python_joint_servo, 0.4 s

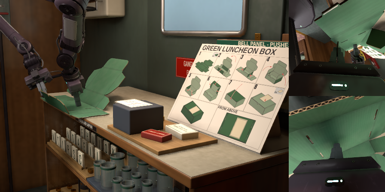R joints 70 30 -111 97 -36 -27 154, 452 -25 867, 29 27 -92, 12 94 32, 0. L joints 59 66 -109 99 -19 27 -1, 364 159 885, 1 -79 -61, 86 -31 42, 2. Torso joints 857. Base. Camera -57 -1397 1161, 51 84 -18, 86 -52 0
right.servo_j([1.226, 0.525, -1.937, 1.698, -0.634, -0.478, 2.693])
right.gripper.move(0.000)
left.servo_j([1.025, 1.147, -1.898, 1.729, -0.327, 0.476, -0.022])
left.gripper.move(0.002)
torso.move(0.857)
base.move(0.000, 0.000, 0.000)

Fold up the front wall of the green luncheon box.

right.servo_j([1.220, 0.522, -1.942, 1.686, -0.626, -0.471, 2.685])
left.servo_j([0.943, 1.095, -1.797, 1.608, -0.394, 0.617, 0.430])
left.gripper.move(0.001)
